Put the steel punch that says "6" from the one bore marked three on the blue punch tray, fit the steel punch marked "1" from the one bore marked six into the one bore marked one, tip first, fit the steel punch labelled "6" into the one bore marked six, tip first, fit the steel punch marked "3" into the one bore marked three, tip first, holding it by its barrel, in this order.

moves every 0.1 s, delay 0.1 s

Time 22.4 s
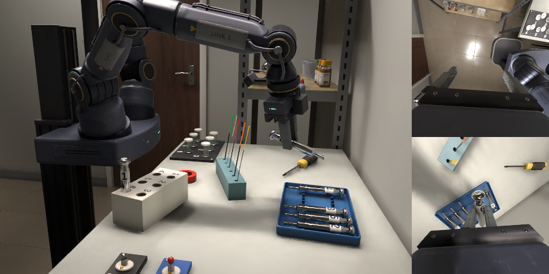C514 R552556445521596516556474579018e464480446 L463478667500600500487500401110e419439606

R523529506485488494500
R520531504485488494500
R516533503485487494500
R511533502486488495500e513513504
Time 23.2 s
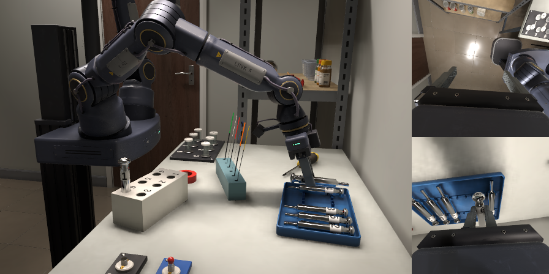C514 R564578447532594491529499596018e475488451 L463478667500600500487500401110e419439606

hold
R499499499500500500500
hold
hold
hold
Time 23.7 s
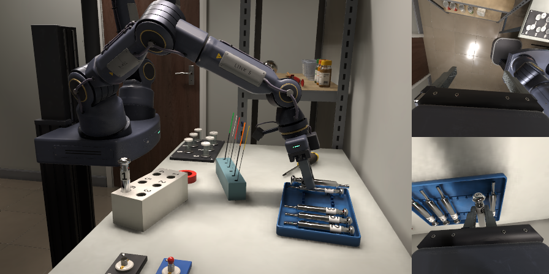C514 R564579447532594491529500596018e475488451 L463478667500600500487500401110e419439606

hold
hold
R498498500
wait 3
R496504499499499500500
R493509497
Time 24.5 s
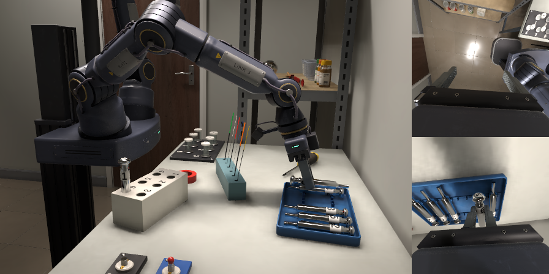C514 R563579447532594491528500596018e475488451 L463478667500600500487500401110e419439606

R495512497
R500511498
R503510499
R503507500
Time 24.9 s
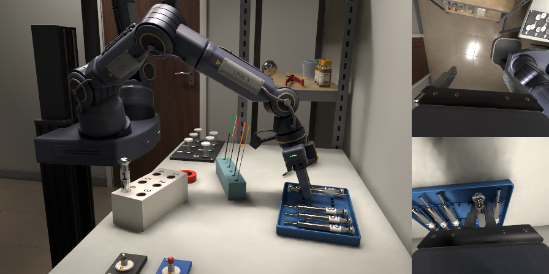C514 R563584445532594491528500596018e476490450 L463478667500600500487500401110e419439606

R502508500
R502509500
hold
hold
R500503501
